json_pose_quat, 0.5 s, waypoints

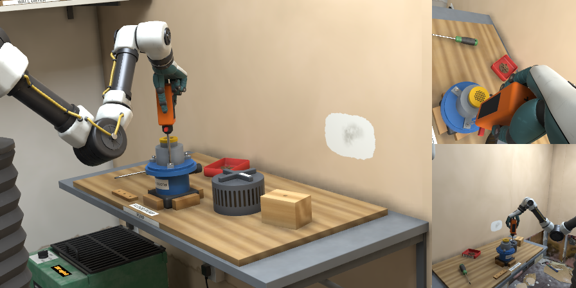R 526 -311 302, 0 3 -100, 98 19 0, 35, tips 10 19 124, 24 68 125, 7 71 125, -11 43 57, -22 42 51. Base. Camera -1112 -1277 640, 87 44 -23, 43 -90 -7
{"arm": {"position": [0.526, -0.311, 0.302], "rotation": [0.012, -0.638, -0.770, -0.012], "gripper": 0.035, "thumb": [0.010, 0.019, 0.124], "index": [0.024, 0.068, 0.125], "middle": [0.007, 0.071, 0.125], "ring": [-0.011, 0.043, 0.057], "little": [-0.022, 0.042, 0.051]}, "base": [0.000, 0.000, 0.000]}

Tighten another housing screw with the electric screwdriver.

{"arm": {"position": [0.527, -0.313, 0.303], "rotation": [0.010, -0.516, -0.856, -0.006], "gripper": 0.020, "thumb": [0.024, 0.063, 0.107], "index": [0.021, 0.051, 0.119], "middle": [0.005, 0.049, 0.116], "ring": [-0.011, 0.042, 0.056]}}
